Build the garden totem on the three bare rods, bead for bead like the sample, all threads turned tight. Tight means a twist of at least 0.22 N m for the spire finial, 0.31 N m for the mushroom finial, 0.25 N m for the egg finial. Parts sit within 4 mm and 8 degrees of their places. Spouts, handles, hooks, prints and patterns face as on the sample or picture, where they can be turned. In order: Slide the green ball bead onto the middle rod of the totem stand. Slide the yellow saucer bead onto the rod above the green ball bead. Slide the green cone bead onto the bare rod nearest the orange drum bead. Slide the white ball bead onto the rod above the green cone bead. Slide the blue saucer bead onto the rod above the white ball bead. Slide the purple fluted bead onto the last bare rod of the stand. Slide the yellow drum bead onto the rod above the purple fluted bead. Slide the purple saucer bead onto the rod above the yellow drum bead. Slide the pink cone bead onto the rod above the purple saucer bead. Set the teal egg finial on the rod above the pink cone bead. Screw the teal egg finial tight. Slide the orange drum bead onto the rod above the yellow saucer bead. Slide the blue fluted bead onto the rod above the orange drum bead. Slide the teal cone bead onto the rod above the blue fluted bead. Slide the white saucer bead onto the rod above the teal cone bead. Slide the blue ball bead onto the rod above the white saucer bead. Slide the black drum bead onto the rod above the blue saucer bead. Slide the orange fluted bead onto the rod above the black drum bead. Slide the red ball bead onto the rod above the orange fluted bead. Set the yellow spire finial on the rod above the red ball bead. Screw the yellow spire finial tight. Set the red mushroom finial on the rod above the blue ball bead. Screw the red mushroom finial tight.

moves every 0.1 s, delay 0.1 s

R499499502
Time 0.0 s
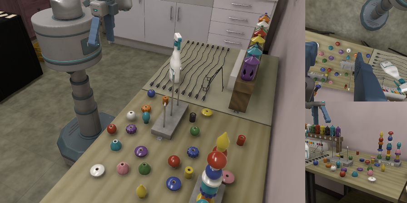C538 R460596470500600500547500588090e417471530

B502497500
B508491500
R500499500 B515481500
B523472500
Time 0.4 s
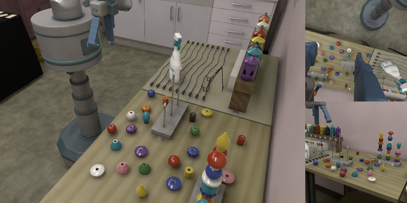C538 R461596468500600500547500588090e418471528

B529464500
B534458500
B538453500
B541450500
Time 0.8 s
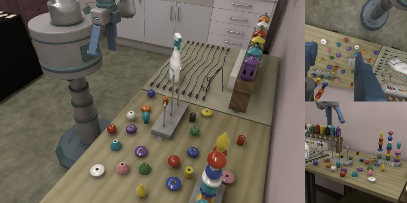C538 R465596447500600500547500588090e422471509

B541449501
B540450501
B538453500
B534457500
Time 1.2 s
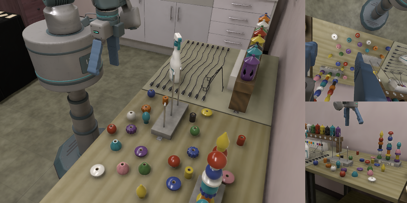C538 R470596419500600500547500588090e427471482

B529464500
B523472500
B516480500
B508490500
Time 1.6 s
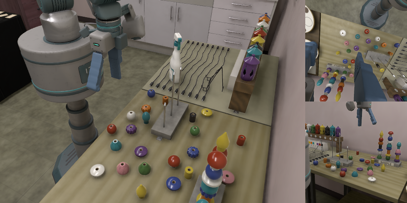C538 R474596401500600500547500588090e430471462

hold
hold
hold
hold
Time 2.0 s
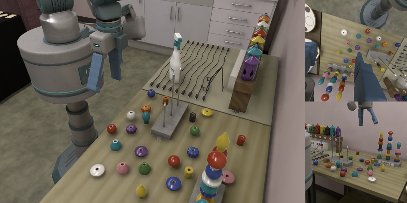C538 R474596400500600500547500588090e431471459

hold
hold
hold
R499499502
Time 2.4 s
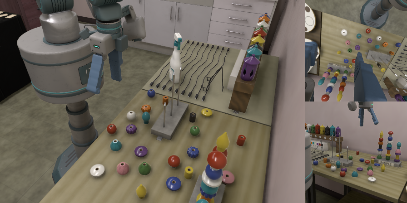C538 R474596399500600500547500588090e431471459

hold
Re504497495
R500499501e506493493
Re507491491
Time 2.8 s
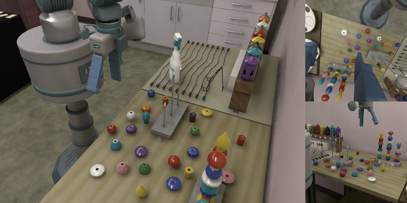C538 R474596399500600500547500588090e432470458

Re508490490
Re508489490
R499499502e508489490
Re508490490
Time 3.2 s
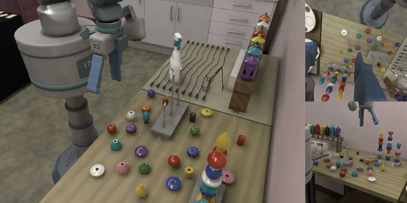C538 R474596399500600500547500588090e434466455

Re508490490
R499498502e507492491
Re505494493
hold
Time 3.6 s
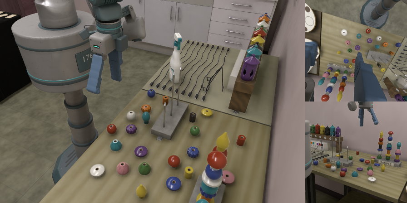C538 R474596399500600500547500588090e437461451

hold
hold
hold
hold
R506503504500501501500
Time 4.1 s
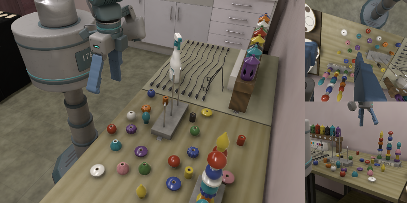C538 R474596399500600500547500588090e437460450

R513509507500502503500
R523518511500504505500
R531523513498507505500
R537525514496509506500
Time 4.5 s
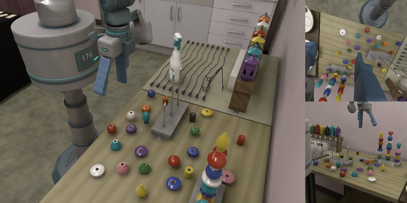C538 R480601401496600501550502587090e443464449

R541524513494511506500
R542523512492513504500
R542521511491514502500
R540519510490514501500
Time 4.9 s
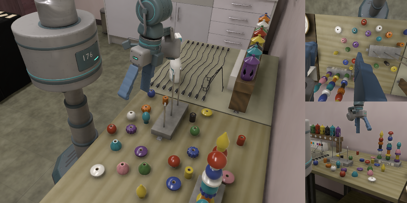C538 R497612406486599494563514577090e460474449

R539519509489515500500
R537518508488515498500
R536517508488514497500
R534517509488514496500
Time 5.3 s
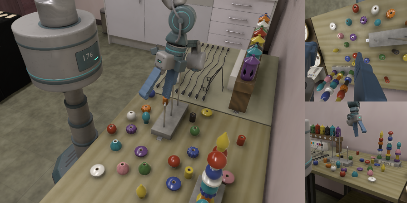C538 R515621409482597482577525558090e474485453

R533518509488514495500
R532519510489514494500
R531520511489514493465
R530521512489513492500
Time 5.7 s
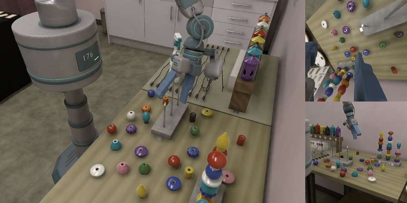C538 R530629413482593469589529535090e485496459

R529523514489513491500
R527526517489513491500
R525529519489512490500
R523532522490511489500
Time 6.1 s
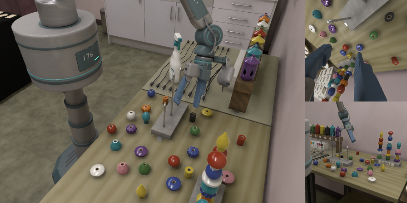C538 R543640419485589457597522512055e494509466

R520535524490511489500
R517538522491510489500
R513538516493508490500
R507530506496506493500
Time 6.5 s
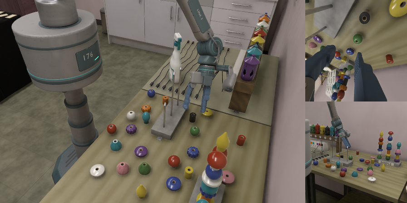C538 R553655428490584446600507493055e501526476

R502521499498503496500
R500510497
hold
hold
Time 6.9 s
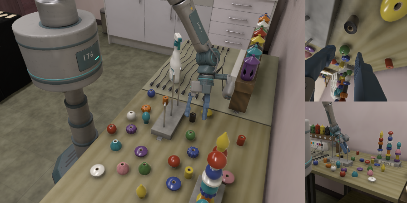C538 R555666430492582443599500487055e503537478

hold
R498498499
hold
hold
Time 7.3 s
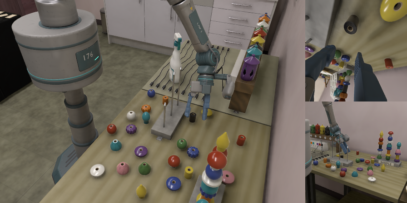C538 R555665430493582443599500488055e503537478

R500496500502498501500
R500493500504496503500
R497491497506493506500
R493492495508491508500
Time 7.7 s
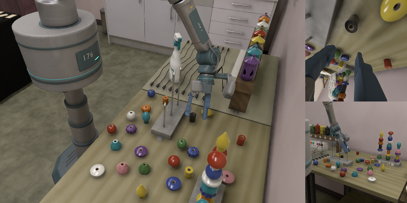C538 R555664430493583445600503491055e503535477

R490494492510489509500
R488497491511488509500
R488499491511487508500
R489499492512487507500
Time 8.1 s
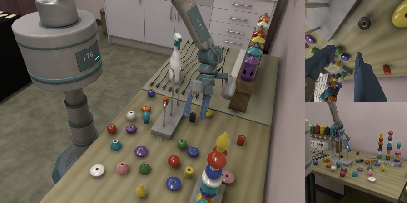C538 R552662427489589455598516508055e501531471

R489499492512487506500
R490499493512486505500
R490499493511485504500
R490498492511485502500
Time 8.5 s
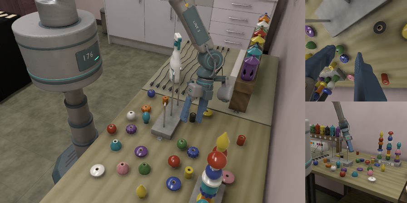C538 R548663423488595470593522531055e498528464

R490498492511485501500
R489499492511484501500
R490500492510484500500
R490500491510484499500
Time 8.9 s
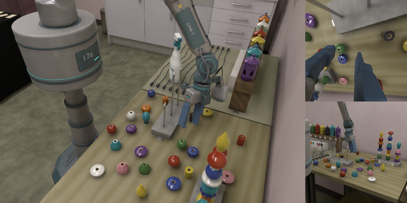C538 R544663420491598483582517555055e494525456

R489501490509483498500
R488502490508483497500
R489503491507486497500
R491504492505489497500
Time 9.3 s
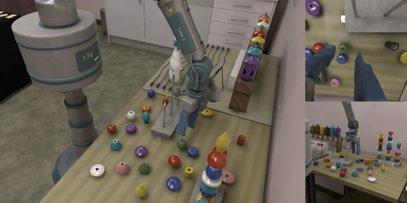C538 R539664416497600495566506575055e490524448

R492508494503493498500
R494509497
R496506499
hold
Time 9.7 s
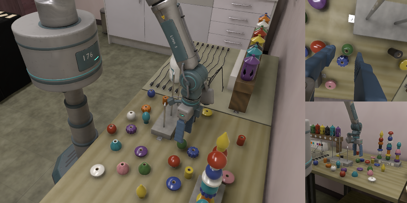C538 R536667413500600500558500582055e488527443

hold
hold
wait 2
R499497501
hold
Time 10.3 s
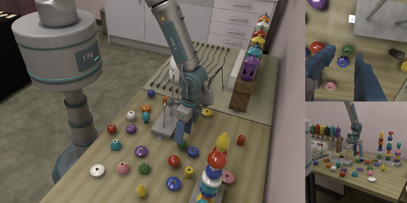C538 R536668413500600500558500582055e488527443

hold
hold
R498506499
R498513497
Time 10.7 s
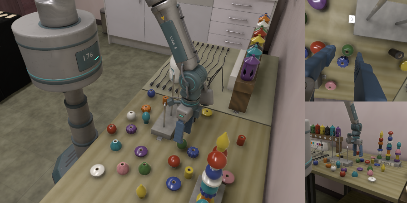C538 R536668413500600500558500582055e488527443

R497521496
R498525497
R498523498
R498516498
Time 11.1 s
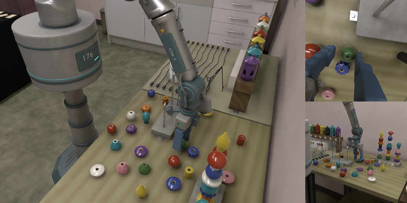C538 R535678411500600500558500582055e488535442

R498507499
hold
hold
R499499501500500500460
R499499501500500500460
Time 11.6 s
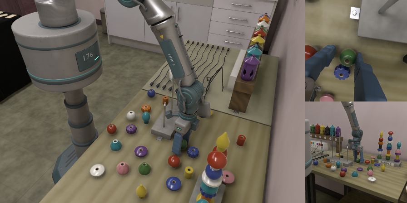C538 R535681411500600500558500582055e488539441

R499498501500500500460
R499498501500500500460
R499498501500500500490
R499498500500500500490
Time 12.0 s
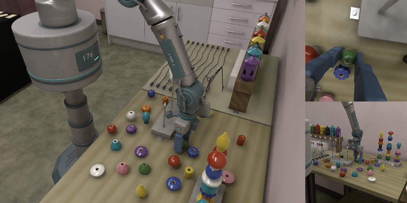C538 R535681411500600500558500582039e488539441

R499498500500500500490
hold
hold
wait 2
R499491501
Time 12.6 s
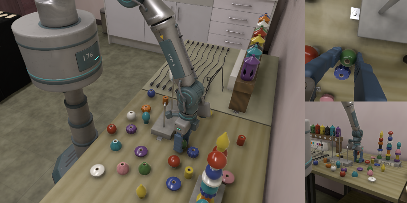C538 R535681410500600501558500582039e488540441

R499482500
R495473497
R489467492500502500500
R478470483500505500500
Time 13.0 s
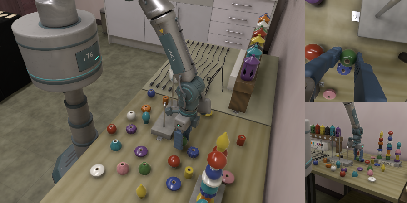C538 R534675410500600500558500582039e487533441

R469476475500506501500
R463481471500507501500
R462483470500508501500
R462485470500508501500
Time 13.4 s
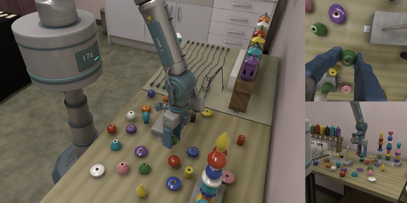C538 R522664400500600500564500576039e480521434

R462486469500508500500
R462488468499509500500
R461491469499509500500
R462498469499508500500
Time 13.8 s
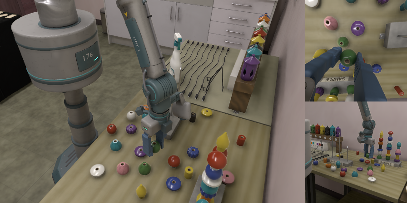C538 R506659386500600501574499568039e469516425

R463506471499508500500
R468520475499507500500
R475531481499505501500
R484537489500503501500
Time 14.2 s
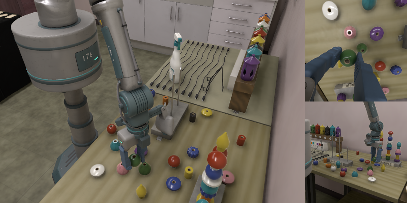C538 R490663373501600500581499558039e459519416

R492537495
R497529499499501500500
R498519500499501500513
R499507501
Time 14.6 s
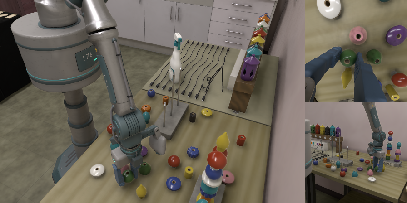C538 R485678370500600501583500556039e457533412

R500501501
hold
hold
hold
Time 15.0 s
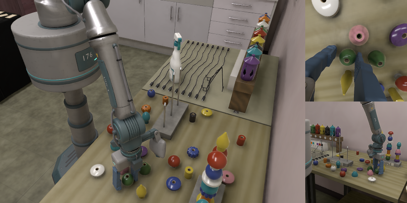C538 R485681369500600500583500555052e457536412

R500499502498500498500
R501499502495500496500
R501498501491500494500
R500497500488500492500
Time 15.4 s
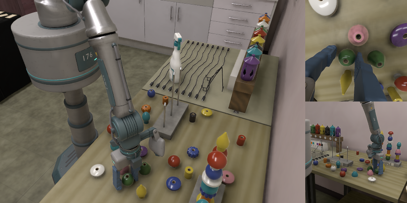C538 R486681370504600495583499555052e457534412

R499496499487500492500
R498496499487500493500
R501496500487500491500
R502496501486500489500
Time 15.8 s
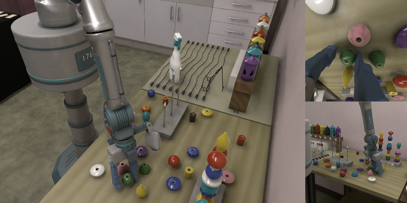C538 R486680369515596476583501555052e457530413

R502496499486500490500
R501496497486500491500
R501497497488500492500
R499497497491500494500
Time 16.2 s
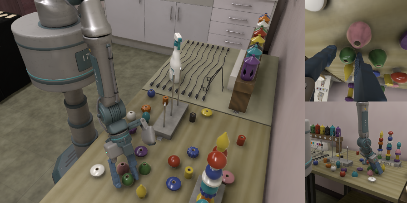C538 R487679368528586458583500556052e457530412

R498497498495500496500
hold
R500499501499500500500
hold
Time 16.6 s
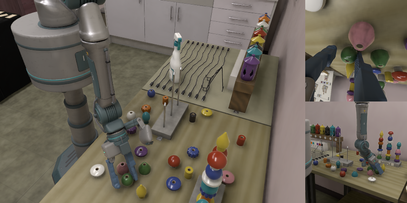C538 R486679367532582453583499556052e456533412

R500498501500500500460
R499498501500500500460
R499498501500500500460
R500499501500500500460
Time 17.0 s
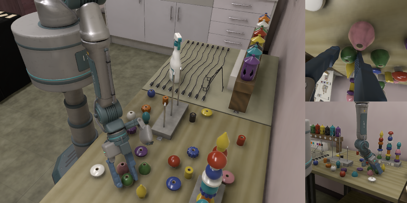C538 R486679367532582452583500556039e456533412

R500499501500500500490
R500499501500500500490
R500499501500500500490
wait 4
R499490501
R500480502
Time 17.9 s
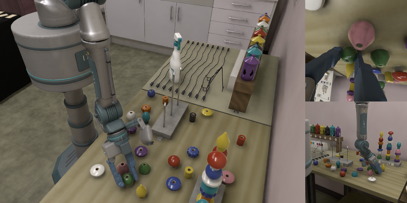C538 R486679367532582453583500555039e456533412

R502467505500499500500
R504457510500497500500
R508454519500495500500
R513456528501494501500
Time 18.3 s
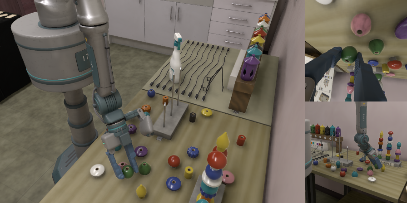C538 R487667369533582453582500557039e456520414

R517462536502492501500
R520467541503491501500
R520470544502490501500
R520470544502489501500
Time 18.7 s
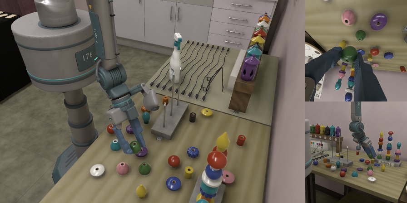C538 R494650383537584459575499566039e459503423

R520470544502489501500
R521470544502489500500
R521470544501489500500
R521469544500488500500
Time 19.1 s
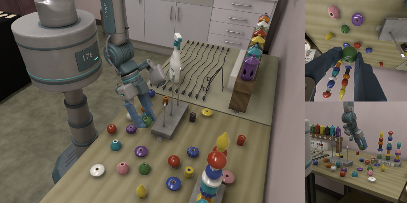C538 R503638401541585467564499577039e463490436

R521469544500488499500
R520470544500488499500
R520470543500488499500
R521469543499488498500
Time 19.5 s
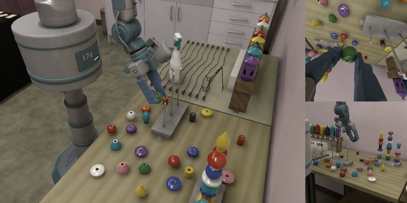C538 R512625420546585474550499587039e465478450

R521470544499488498500
R521472543499488497500
R520476541499488497500
R518483537499489498500
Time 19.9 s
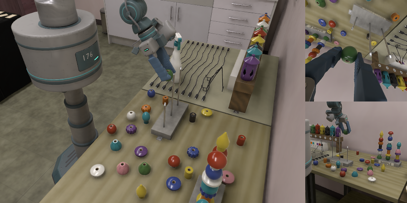C538 R522613438552583481534500594039e463468464

R512494526500493499500
R506503515
R502504506
hold
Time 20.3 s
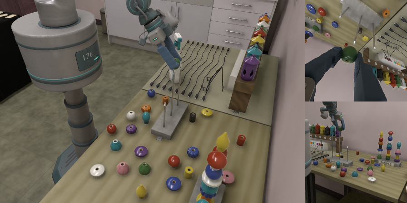C538 R528610450556582486524500597039e464467471

hold
hold
R499499500
hold
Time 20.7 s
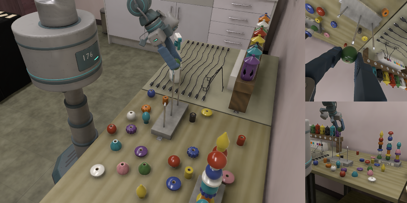C538 R528610450556582486524500597039e465467471

R499500499
hold
hold
hold
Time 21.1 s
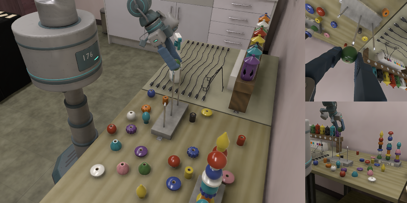C538 R528611450556582486524500597039e465467470

R498504501
R497509501
R498513501
R498515501
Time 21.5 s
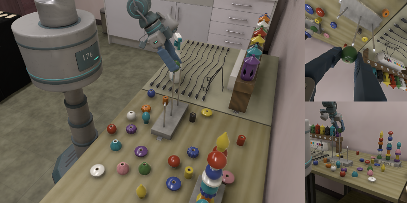C538 R528613450556582486524500597039e467469470

R499523501
R499532500
R499541500
R498547500
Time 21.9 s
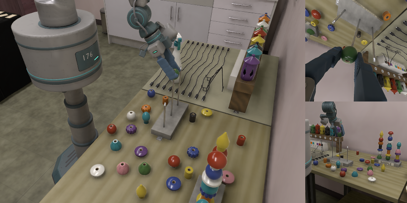C538 R528623450556582486524500597039e474478466

R498549500
R498550501
R498550501
R498549500
